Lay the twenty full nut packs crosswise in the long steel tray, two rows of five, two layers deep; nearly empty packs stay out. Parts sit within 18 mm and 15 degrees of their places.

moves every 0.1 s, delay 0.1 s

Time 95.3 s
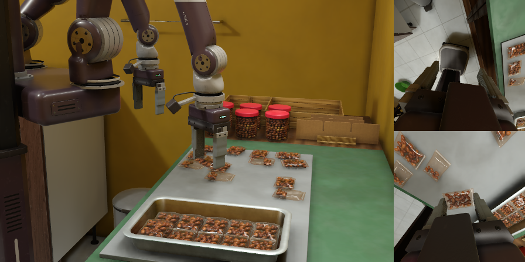C515 R508598515501600501556500417065e479479529 L465592625500600500570500429094e431474622

R484505432498527501500
R484506433497528501500
R484506434497527501500
R484506435497526500500
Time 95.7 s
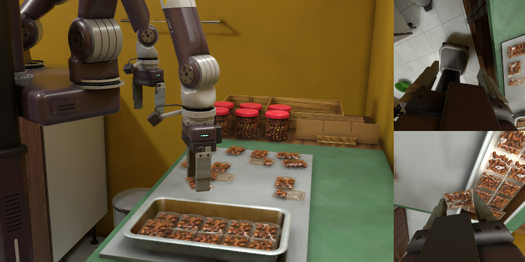C515 R501601483500600500514500401065e475486508 L465592625500600500570500429094e431474622

R485506439497525500500
R488505449498521500500
R491504462498515500500
R494502477498509500500
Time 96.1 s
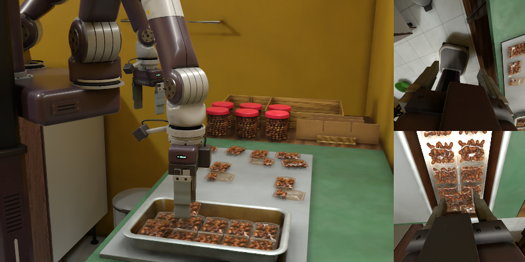C515 R496603460500600498481498402065e472493497 L465592625500600500570500429094e431474622

R496500489499505500500
R498499496
hold
hold
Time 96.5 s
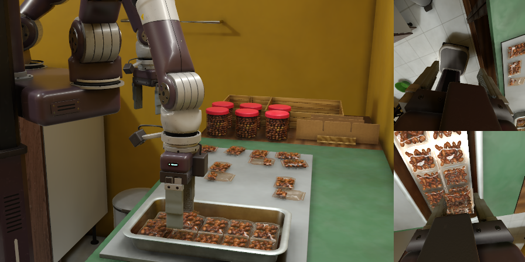C515 R495604455500600497475497403065e472494495 L465592625500600500570500429094e431474622

hold
hold
R500504500
R500508500
R499511501499500500500
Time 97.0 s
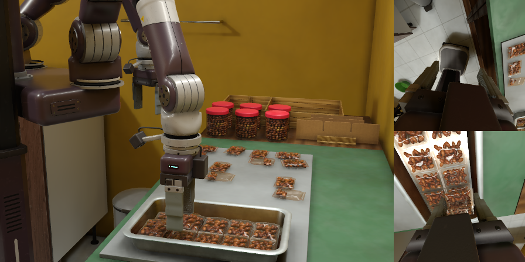C515 R495605455499600497475497403065e472494495 L465592625500600500570500429094e431474622

R497511501
R497508501
R497505501500500500510
R498502501500500500504
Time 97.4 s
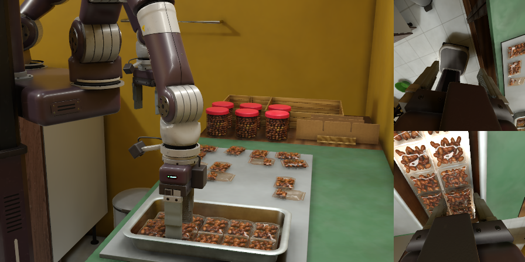C515 R494610455499600497475497403067e473497494 L465592625500600500570500429094e431474622

hold
hold
hold
hold
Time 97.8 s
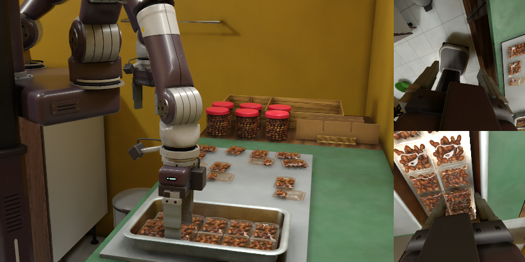C515 R494610455499600497475497403069e473498494 L465592625500600500570500429094e431474622

hold
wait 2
R499489500
R499480501500500500506
R500477506
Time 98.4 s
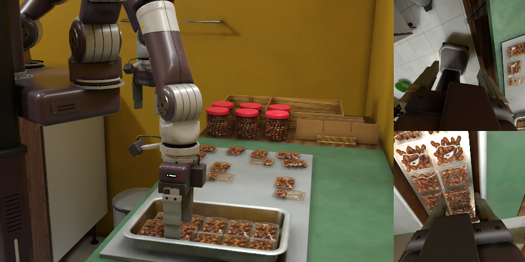C515 R494606455499600496475496403074e472495495 L465592625500600500570500429094e431474622

R500480514
R502487531
R503493549501500500500e501484528 Le501500499
R504496563e503484534
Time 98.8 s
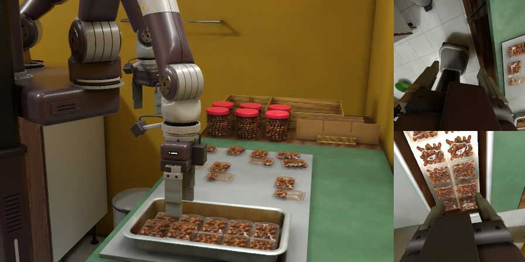C515 R494601465499600496475496403075e471489500 L465592625500600500570500429094e431474622

R504498569502500500500e503485535
R504499570
R504499571
R504499571502500499500
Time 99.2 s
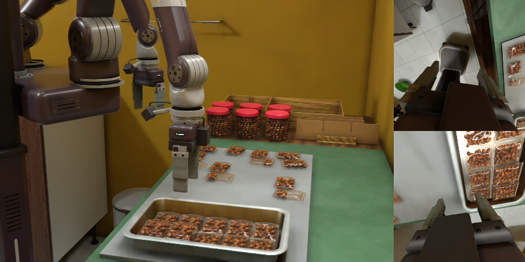C515 R497600493499600497475497403075e473483515 L465592625500600500570500429094e431474622

R504500572
R504501572
R504503571
R504504571
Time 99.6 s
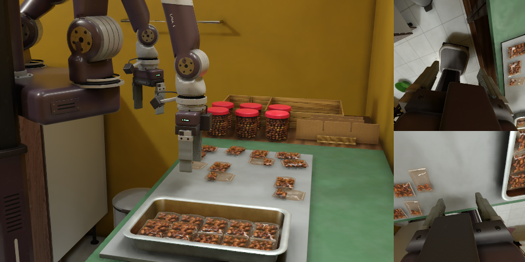C515 R499601523500600497475498403075e475479532 L465592625500600500570500429094e431474622

R504506571
R504506570
R503506571
R503506569
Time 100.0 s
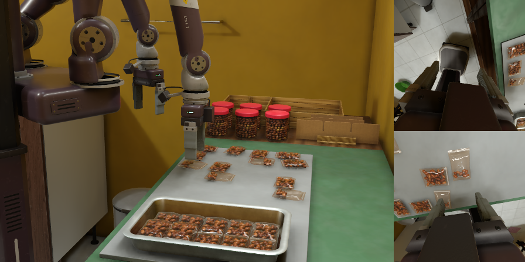C515 R501603553500600498475498403075e478480549 L465592625500600500570500429094e431474621

R503506564
R503505554
R502503541
R500502526
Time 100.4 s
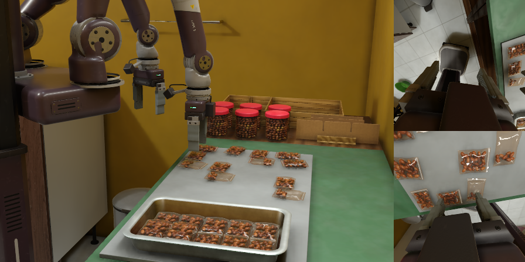C515 R503606577500600498475498403075e480484566 L465592626500600500570500429094e431474621

R500500513
hold
hold
R499500501
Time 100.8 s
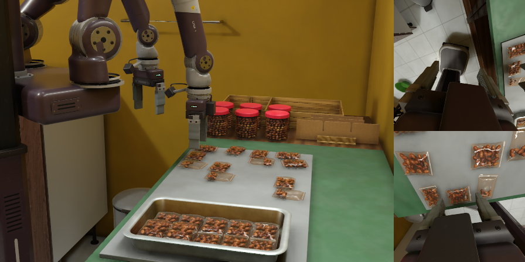C515 R503606582500600499475500403075e480485569 L465592625500600500570500429094e431474621

hold
hold
hold
R496506502
R493512503500499500500
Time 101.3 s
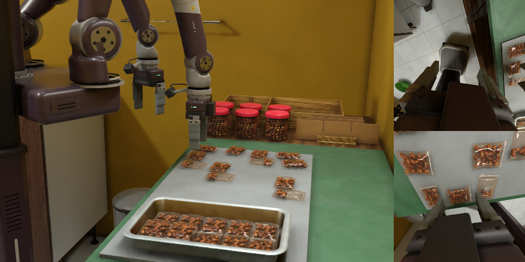C515 R503606582500600500475500403075e480485569 L465592625500600500570500429094e431474621

R494514503
R496512501
R498511500
R499510499
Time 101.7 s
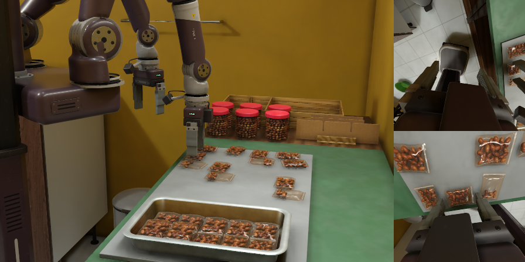C515 R502612584500600500476500403075e482489572 L465592625500600500570500429094e431474621

R499506499
hold
hold
R498499500500500500482
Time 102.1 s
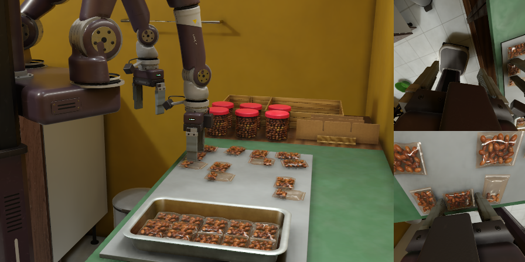C515 R502615583500600500476500403075e483492573 L465592625500600500570500429094e431474621

hold
hold
R499499500
R499499500500500500491
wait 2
R499489500
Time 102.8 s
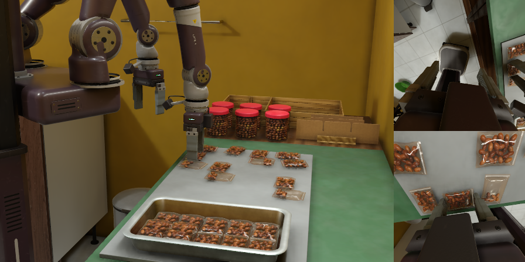C515 R502615583500600500476500403065e483492573 L465592625500600500570500429094e431474621

R499479499
R499472495
R500469488
R500470472
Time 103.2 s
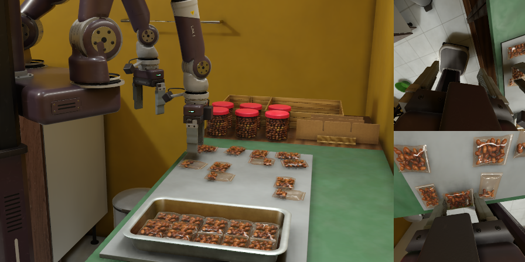C515 R502606582500600500476500403065e478483568 L465592625500600500570500429094e431474621

R501475456
R501486443
R502494437
R502498434
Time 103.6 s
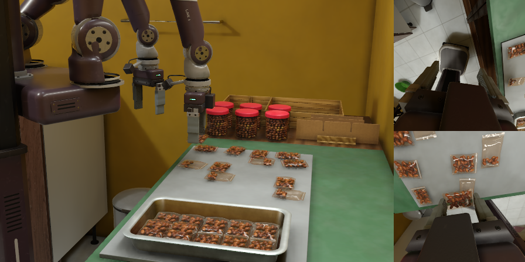C515 R502598562500600501476501403065e476477553 L465592625500600500570500429094e431474622

R502499435
R501500435
R501500434499501500500
R501500435
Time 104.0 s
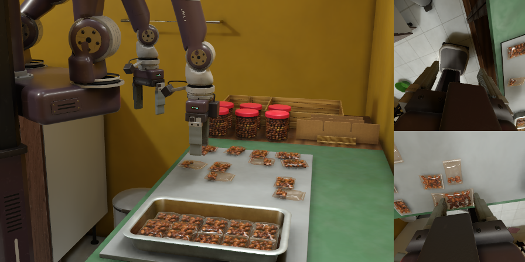C515 R504598538500600501476501403065e477477542 L465592625500600500570500429094e431474622

R501500434498500500500
R501502433
R501504434497500500500
R502505434
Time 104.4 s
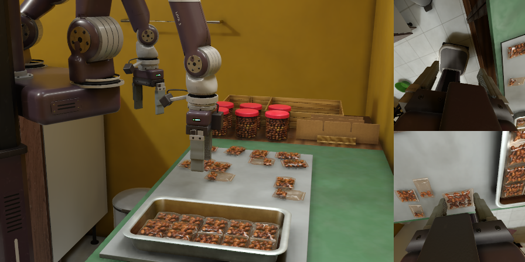C515 R505598511500600501476501403065e477479526 L465592625500600500570500429094e431474622

R502505434
R501505433
R501505434497500501500
R502506436
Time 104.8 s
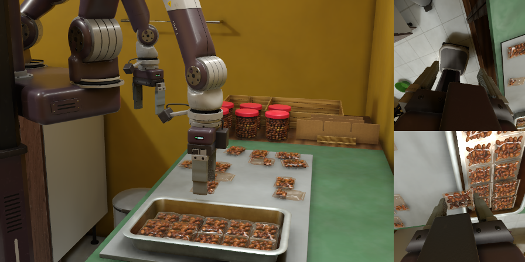C515 R506601479500600500475500403065e478488507 L465592625500600500570500429094e431474622

R502506440
R501505451
R500503464
R500501477498500499500
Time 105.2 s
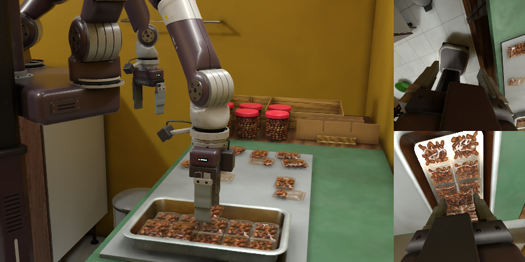C515 R507603459499600499475499403065e479496497 L465592625500600500570500429094e431474622

R500500489
hold
R499500500
hold
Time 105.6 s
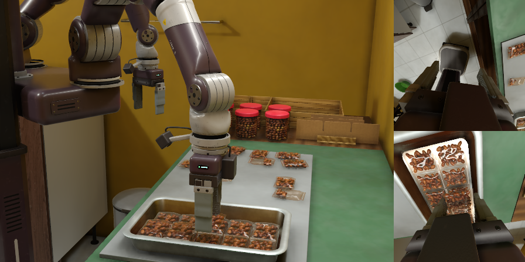C515 R507604452500600497475497403065e478498494 L465592625500600500570500429094e431474622

R499499500
hold
hold
hold
R499504501
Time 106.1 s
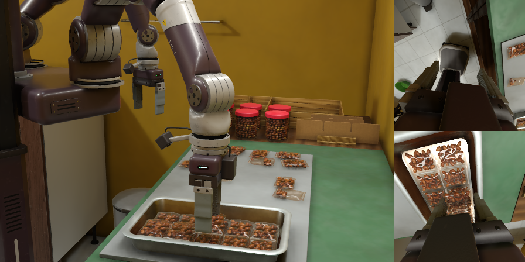C515 R507604452500600497475497403065e478498494 L465592625500600500570500429094e431474622

R499508501
R498510501
R497510501
R497509501499500500500
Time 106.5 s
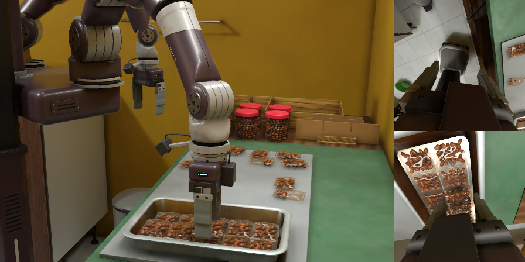C515 R507607452499600497475497403065e479500494 L465592625500600500570500429094e431474622

R497505500499500500510
R498501501500500500504
hold
R499500500
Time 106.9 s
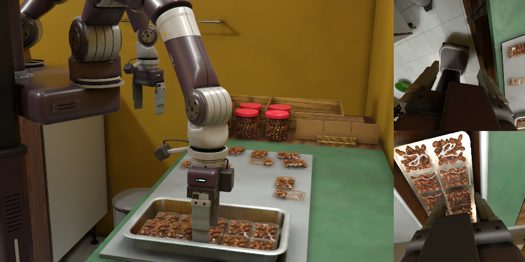C515 R506610452499600497475497403069e479502493 L465592625500600500570500429094e431474622

hold
hold
hold
R499489500
R500480501500500500506
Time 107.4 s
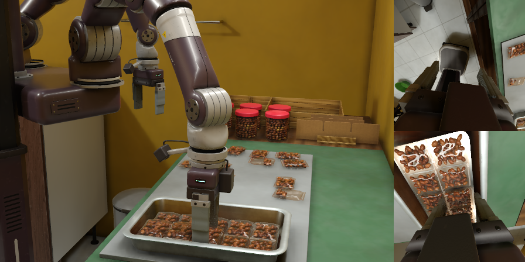C515 R506610452499600497475497403069e479502493 L465592625500600500570500429094e431474622

R502477505500498500500
R505481513500495500500
R514487528501488501500
R524492544501480501500
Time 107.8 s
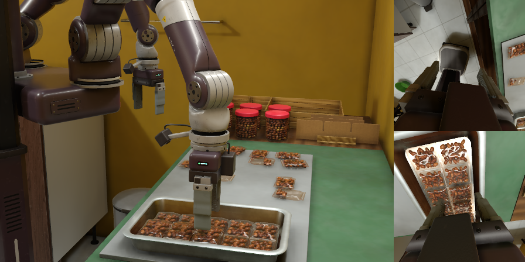C515 R507602455500600497479497402075e478496496 L465592625500600500570500429094e431474622

R530496556501475501500
R533498562502473500500
R533499563502472500500
R534500565502471500500
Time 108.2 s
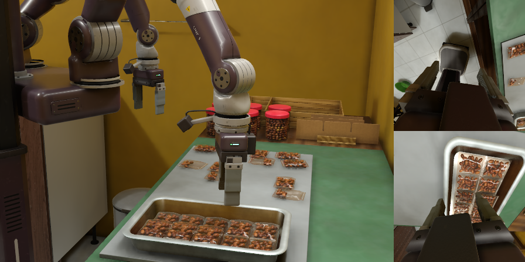C515 R519600476499600497512497401075e485491508 L465592625500600500570500429094e431474622

R534500565502471500500
R534500563502472499500
R534501564502471499500
R534503564502472500500
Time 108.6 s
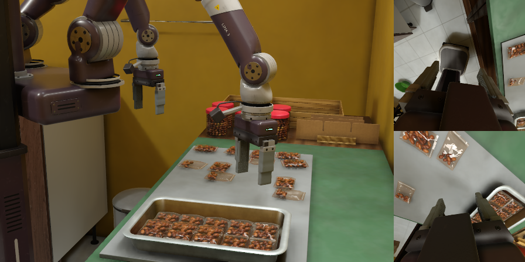C515 R534600503499600498552499414075e494490523 L465592625500600500570500429094e431474622

R534505564502472500500
R534506564501472499500
R534506563501471499500
R534506563501471499500
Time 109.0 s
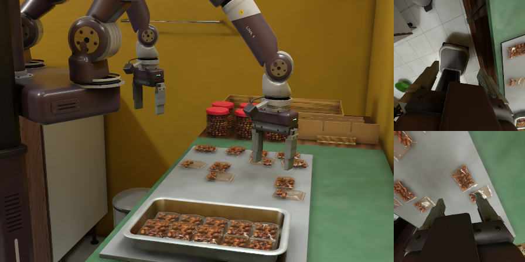C515 R549602530499600499582500442075e502494538 L465592625500600500570500429094e431474622

R533506561502473499500
R530506557502475499500
R525505548501478499500
R519504536501484499500
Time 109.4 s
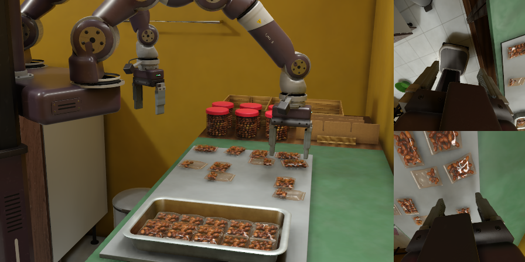C515 R563605556499600499598501479075e510504552 L465592625500600500570500429094e431474622

R511502522501490499500
R505500510501495499500
R502499503
R500499501
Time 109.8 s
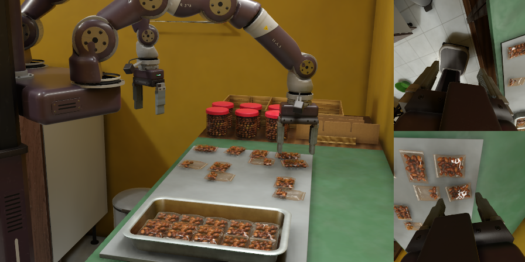C515 R569606566499600500600500496075e513510558 L465592625500600500570500429094e431474621

hold
hold
hold
R497510499
R497520498
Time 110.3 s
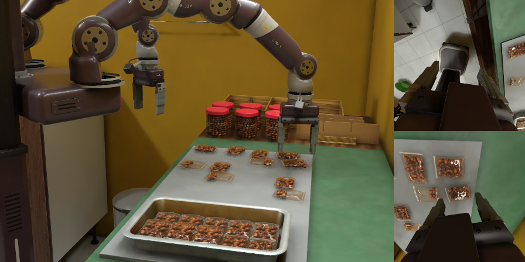C515 R570606566500600500600500496075e513510558 L465592625500600500570500429094e431474622

R497522498
R499515499
R499507500
hold
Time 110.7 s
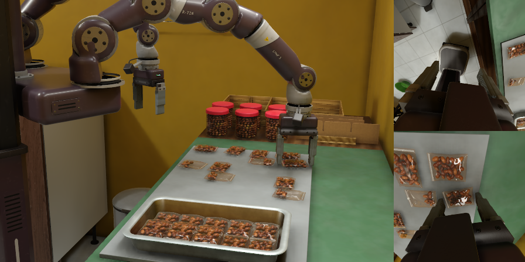C515 R569615566500600500600500496075e514516558 L465592625500600500570500429094e431474621

hold
R498499500500499500482
hold
hold
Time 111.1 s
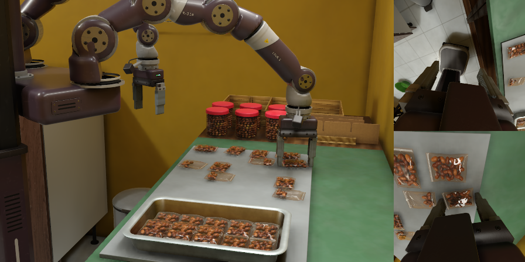C515 R569615566500600500600500496065e514516558 L465592625500600500570500429094e431474621

hold
R499499500500500500492
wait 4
R499489500
R499479499500501500500
R497471495500503500500
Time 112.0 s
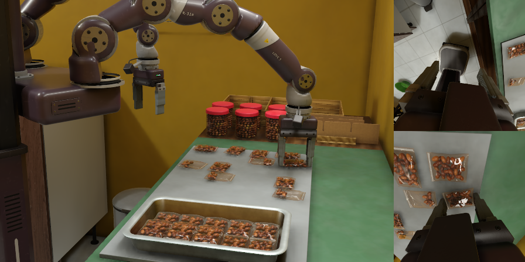C515 R569614566500600500600500497065e514515558 L465593625500600500570500429094e431474622

R494468488500505500500
R487469472500512500500
R479474455499520500500
R474484443499525501500
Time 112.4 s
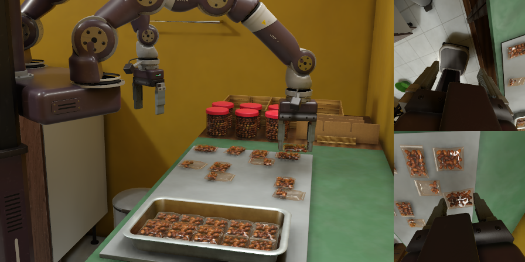C515 R567602560500600500599500487065e510504554 L465592625500600500570500429094e431474621

R471493437500527501500
R471498436500528501500
R470499436499528501500
R470499435499529501500
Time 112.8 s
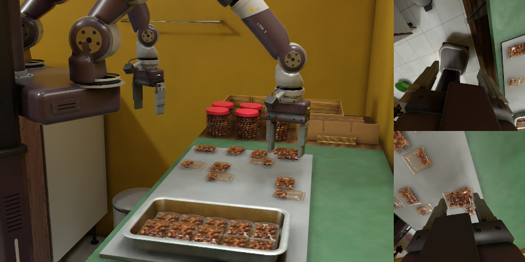C515 R556598535500600501587500451065e504494540 L465592625500600500570500429094e431474622

R470499435499529500500
R470501435498528501500
R470502434498528501500
R471504434498529501500
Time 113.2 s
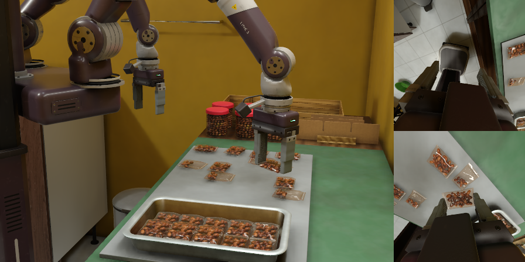C515 R543598507500600500559500420065e498492525 L465592625500600500570500429094e431474622

R471504435498529500500
R470505434498529500500
R470506434498528500500
R471506437498527500500
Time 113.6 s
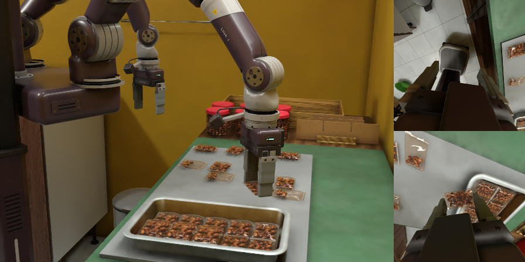C515 R531600480500600499521500402065e492494509 L465592625500600500570500429094e431474622

R473505441497526500500
R478504451497522500500
R483504463498516500500
R489502478499510500500
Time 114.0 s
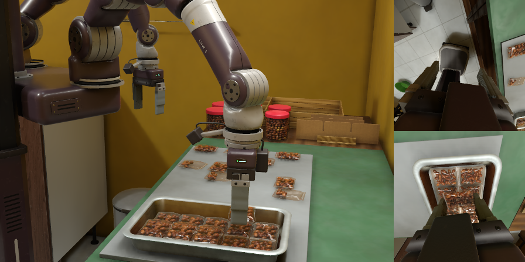C515 R521603456499600498485498401065e486501496 L465592625500600500570500429094e431474622

R494501489499505500500
R497499496
hold
hold
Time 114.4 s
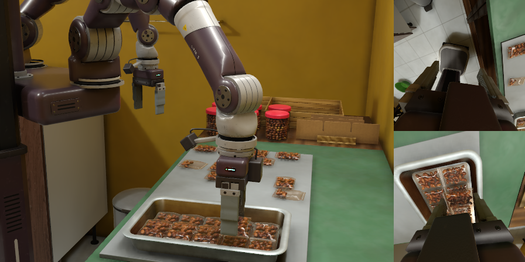C515 R518603449499600497475497403065e484503493 L465592625500600500570500429094e431474622

hold
hold
R500504501
R500509501
R498511501
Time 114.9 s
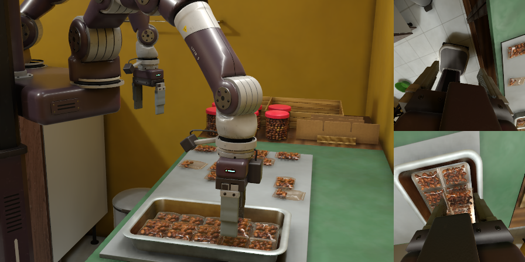C515 R518606449499600497475497403065e485504493 L465592625500600500570500429094e431474622

R497510501
R497508501
R497505501500500500510
R498502501500500500504
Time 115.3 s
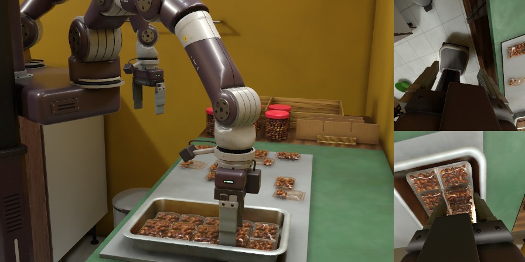C515 R517609449499600497475497403065e485506492 L465592625500600500570500429094e431474622

hold
hold
hold
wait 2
R499489501
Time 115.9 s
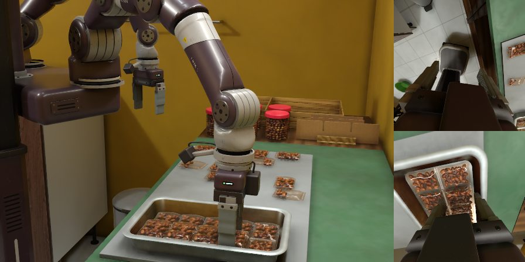C515 R517610449499600497475497403069e485507492 L465592625500600500570500429094e431474622

R499480501500500500509
R499476505500499500500
R498479513500496500500
R498485530501491500500
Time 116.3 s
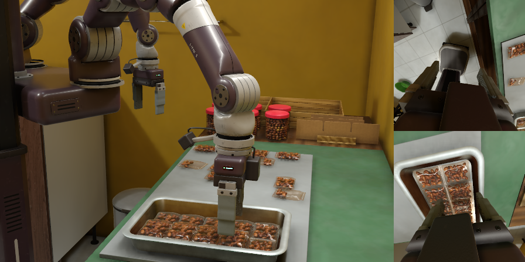C515 R517602451499600497477496403078e484502494 L465592625500600500570500429094e431474622

R497492547501486500500e498479526 Le500499499
R496496559501483500500
R495498565501481500500
R495499567502480501500
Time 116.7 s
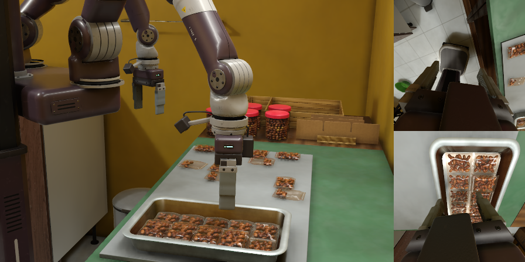C515 R516599471500600497498497400078e483492504 L465592625500600500570500429094e431474622

R495499568502479501500
R495499567502479500500
R495499567502480500500
R495500568502480501500
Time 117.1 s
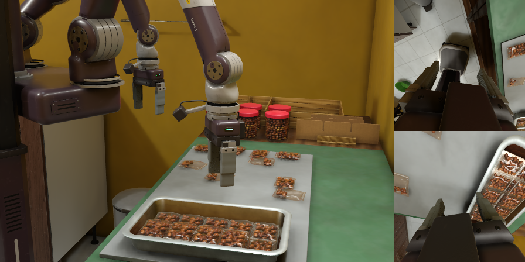C515 R514599503500600498531498405078e483483523 L465592625500600500570500429094e431474622

R495500569502479501500
R495501568502479500500
R495503567502480500500
R495504568502480500500
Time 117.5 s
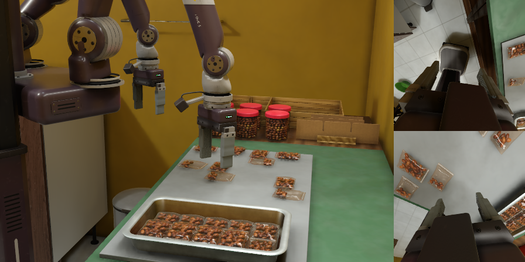C515 R513600532500600498558499419078e484480539 L465592625500600500570500429094e431474622

R495504567502480500500
R495505567502480500500
R495505568502480500500
R495505567502480500500
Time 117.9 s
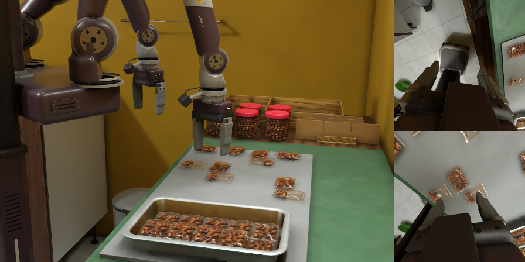C515 R511602557500600498577499436078e484481552 L465592625500600500570500429094e431474622

R496505567502480500500
R496505565502480500500
R495505562502481500500
R496504551502485500500
